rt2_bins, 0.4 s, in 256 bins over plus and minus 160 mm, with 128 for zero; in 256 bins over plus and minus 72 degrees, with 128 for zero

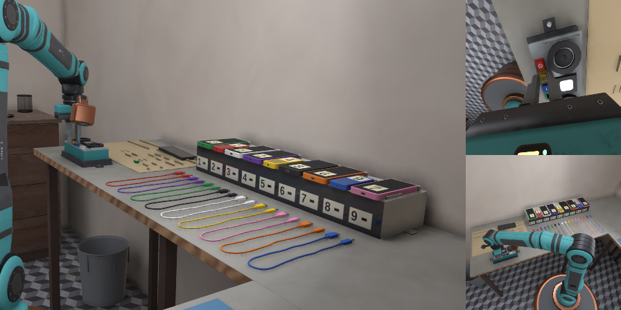R 238 554 65, 0 0 -100, 93 37 0, 17. Camera 289 -1100 360, 29 94 -20, 96 -29 5

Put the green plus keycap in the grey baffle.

0 132 128 139 128 128 129 217
